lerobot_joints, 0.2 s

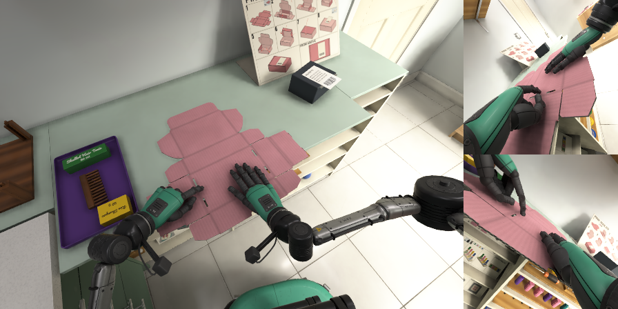R joints 67 22 -93 118 -3 -82 84, 439 88 848, 38 12 -92, 88 26 40, 31, tips 56 104 75, 27 144 96, 4 155 100, -18 146 96, -40 123 85. L joints -10 49 19 123 84 -56 -35, 445 270 886, 26 -23 -94, -68 64 -35, 0, tips 33 -78 94, 29 -112 120, 6 -40 64, -10 -37 59, -22 -38 54. Torso joints 226. Base. Camera 207 172 1464, 55 -9 -83, -21 -98 -3
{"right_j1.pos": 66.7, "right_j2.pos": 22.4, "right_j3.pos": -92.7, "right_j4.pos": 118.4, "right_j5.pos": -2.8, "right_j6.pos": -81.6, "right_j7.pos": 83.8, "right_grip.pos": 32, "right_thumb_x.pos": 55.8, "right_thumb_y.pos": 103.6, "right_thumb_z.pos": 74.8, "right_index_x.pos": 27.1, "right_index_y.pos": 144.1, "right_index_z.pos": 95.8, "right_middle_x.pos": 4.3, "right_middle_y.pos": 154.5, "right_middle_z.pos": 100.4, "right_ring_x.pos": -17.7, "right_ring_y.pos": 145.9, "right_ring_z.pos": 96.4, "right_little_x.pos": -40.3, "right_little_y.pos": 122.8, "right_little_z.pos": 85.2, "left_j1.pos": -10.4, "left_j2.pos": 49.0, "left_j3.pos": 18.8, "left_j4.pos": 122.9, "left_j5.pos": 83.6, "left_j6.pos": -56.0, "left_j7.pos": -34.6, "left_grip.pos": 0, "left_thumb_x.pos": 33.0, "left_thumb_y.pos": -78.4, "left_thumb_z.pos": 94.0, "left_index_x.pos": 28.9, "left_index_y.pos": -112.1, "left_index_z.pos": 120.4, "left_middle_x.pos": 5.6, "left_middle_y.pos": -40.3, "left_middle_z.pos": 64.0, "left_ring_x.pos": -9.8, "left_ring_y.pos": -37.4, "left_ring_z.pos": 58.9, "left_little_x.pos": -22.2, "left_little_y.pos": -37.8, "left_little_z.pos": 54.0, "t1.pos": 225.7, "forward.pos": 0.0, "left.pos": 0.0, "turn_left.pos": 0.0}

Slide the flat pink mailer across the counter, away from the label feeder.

{"right_j1.pos": 66.4, "right_j2.pos": 22.2, "right_j3.pos": -92.5, "right_j4.pos": 117.9, "right_j5.pos": 0.0, "right_j6.pos": -81.6, "right_j7.pos": 83.0, "right_grip.pos": 17, "right_thumb_x.pos": 56.1, "right_thumb_y.pos": 103.4, "right_thumb_z.pos": 75.0, "right_index_x.pos": 27.0, "right_index_y.pos": 135.1, "right_index_z.pos": 105.7, "right_middle_x.pos": 4.2, "right_middle_y.pos": 141.6, "right_middle_z.pos": 113.3, "right_ring_x.pos": -17.7, "right_ring_y.pos": 142.9, "right_ring_z.pos": 100.4, "right_little_x.pos": -40.6, "right_little_y.pos": 122.5, "right_little_z.pos": 85.5, "left_j1.pos": -10.5, "left_j2.pos": 49.8, "left_j3.pos": 18.4, "left_j4.pos": 122.7, "left_j5.pos": 83.1, "left_j6.pos": -56.9, "left_j7.pos": -34.3, "left_grip.pos": 0, "left_thumb_x.pos": 33.1, "left_thumb_y.pos": -78.4, "left_thumb_z.pos": 94.0, "left_index_x.pos": 27.9, "left_index_y.pos": -91.1, "left_index_z.pos": 125.4, "left_middle_x.pos": 5.7, "left_middle_y.pos": -40.6, "left_middle_z.pos": 64.2, "left_ring_x.pos": -9.8, "left_ring_y.pos": -37.2, "left_ring_z.pos": 59.1, "left_little_x.pos": -22.1, "left_little_y.pos": -37.8, "left_little_z.pos": 54.0, "t1.pos": 224.8, "forward.pos": 0.0, "left.pos": 0.0, "turn_left.pos": 0.0}
